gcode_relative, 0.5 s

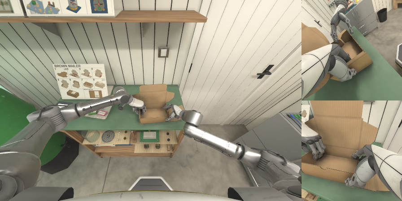R 562 -111 58, 7 54 -84, 100 1 10, 81, tips 13 16 134, 25 111 135, 11 115 135, -12 116 131. L 589 82 39, 0 1 -100, -5 100 1, 3, tips 17 -42 133, 22 -61 134, 7 -61 134, -11 -60 131. Base. Head 0 48. Camera 134 0 695, 67 0 -74, 0 -100 0

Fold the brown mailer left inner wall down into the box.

T1 G91 G1 X0.0 Y0.0 Z0.0 A0.0 B0.0 C0.0 S79.9
T2 G91 G1 X-0.2 Y-1.4 Z-3.7 A6.3 B0.2 C-0.4 S0.0
T2 M100 (thumb) -1.2 -0.3 0.3
T2 M100 (index) 0.1 -2.5 0.4
T2 M100 (ring) -0.1 -0.9 0.5
